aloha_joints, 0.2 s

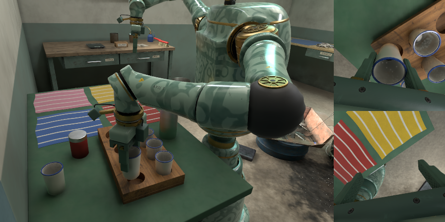R joints -8 122 11 117 -89 81 -173, 405 -389 1062, 5 0 -100, 0 -100 0, 110. L joints 78 72 -81 117 111 -101 52, 406 346 916, -1 -1 -100, -42 -91 1, 51. Torso joints 320. Base. Camera 383 805 1297, -13 -88 -45, -99 11 6
[1.357, 1.260, -1.420, 2.047, 1.943, -1.755, 0.900, 0.47, -0.145, 2.125, 0.191, 2.037, -1.559, 1.407, -3.011, 1.00, 0.320, 0.000, 0.000, 0.000]

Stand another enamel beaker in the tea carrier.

[1.337, 1.261, -1.430, 2.087, 1.916, -1.735, 0.933, 0.42, -0.144, 2.125, 0.191, 2.038, -1.559, 1.407, -3.011, 1.00, 0.320, 0.000, 0.000, 0.000]
